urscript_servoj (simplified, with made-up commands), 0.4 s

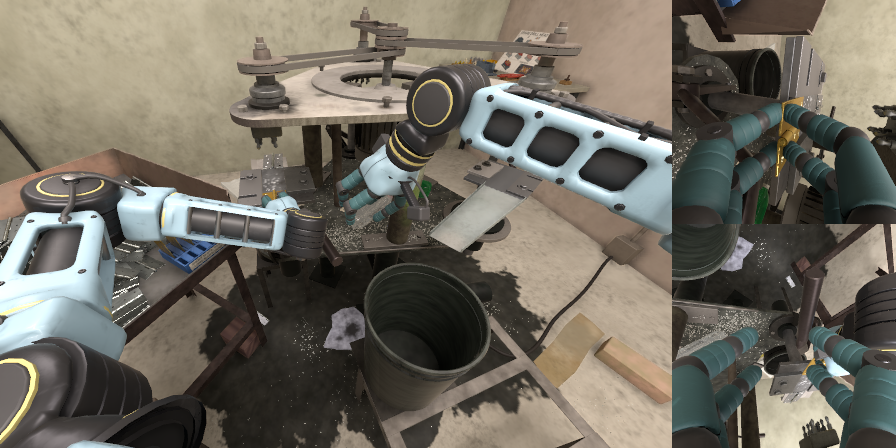R joints 112 -2 -91 67 114 -69 -71, 473 178 297, 9 44 -89, -78 59 21, 39, tips 19 -28 131, 19 28 131, -19 28 131, -19 -28 131. L joints 97 66 -111 125 -157 108 114, 494 410 197, 51 77 -38, 21 32 92, 0, tips 18 6 130, 19 -7 131, -19 -7 130, -19 5 130. Torso joints 520. Base. Head 29 40. Camera 128 43 574, 67 36 -65, 48 -88 0
right: servoj([1.9472, -0.0431, -1.5941, 1.1727, 1.9953, -1.2104, -1.2323])
right: rq_move(165)
right: set_thumb([0.019, -0.028, 0.131])
right: set_index([0.019, 0.028, 0.131])
right: set_middle([-0.019, 0.028, 0.131])
right: set_ring([-0.019, -0.028, 0.131])
left: servoj([1.6886, 1.1585, -1.9395, 2.1852, -2.7455, 1.8782, 1.9865])
left: rq_move(255)
left: set_thumb([0.018, 0.006, 0.130])
left: set_index([0.019, -0.007, 0.131])
left: set_middle([-0.019, -0.007, 0.130])
left: set_ring([-0.019, 0.005, 0.130])
set_torso([0.520])
set_base([0.000, 0.000, 0.0000])
set_head([0.4991, 0.7014])

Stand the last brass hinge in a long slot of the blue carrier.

right: servoj([1.9487, -0.0442, -1.5941, 1.1742, 1.9948, -1.2101, -1.2297])
right: rq_move(164)
left: servoj([1.8581, 1.3679, -1.7998, 2.3706, -2.5291, 1.8918, 1.6613])
left: set_thumb([0.018, -0.013, 0.119])
left: set_index([0.019, 0.022, 0.111])
left: set_middle([-0.019, 0.022, 0.112])
left: set_ring([-0.019, -0.024, 0.111])
set_head([0.4999, 0.7024])
